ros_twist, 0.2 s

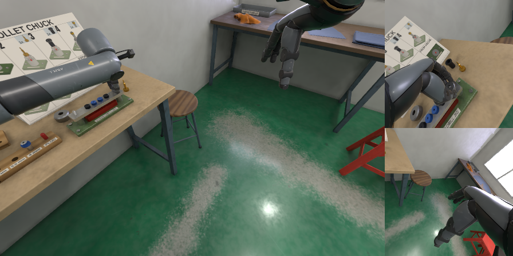R 498 -159 270, 0 0 -100, 100 0 0, 96, tips 17 -13 122, 29 106 123, 6 107 125, -18 107 121. L 683 349 79, 1 0 -100, -80 -60 -1, 21, tips 19 -27 123, 25 -65 124, 6 -64 124, -13 -40 59. Base. Camera 130 6 452, 69 5 -73, 7 -100 0

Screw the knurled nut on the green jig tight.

right_twist: {linear: {x: 0.000, y: 0.000, z: 0.000}, angular: {x: 0.00, y: 0.00, z: 0.00}}
right_gripper: {position: 0.096}
right_thumb: {thumb_x: 0.000, thumb_y: 0.000, thumb_z: 0.000}
right_index: {index_x: 0.000, index_y: 0.000, index_z: 0.000}
right_middle: {middle_x: 0.000, middle_y: 0.000, middle_z: 0.000}
right_ring: {ring_x: 0.000, ring_y: 0.000, ring_z: 0.000}
left_twist: {linear: {x: 0.000, y: 0.001, z: 0.002}, angular: {x: 0.00, y: 0.02, z: -0.13}}
left_gripper: {position: 0.006}
left_thumb: {thumb_x: 0.000, thumb_y: 0.000, thumb_z: 0.000}
left_index: {index_x: 0.000, index_y: 0.000, index_z: 0.000}
left_middle: {middle_x: 0.000, middle_y: 0.000, middle_z: 0.000}
left_ring: {ring_x: 0.000, ring_y: -0.005, ring_z: -0.004}
cmd_vel: {linear: {x: 0.000, y: 0.000}, angular: {z: 0.00}}
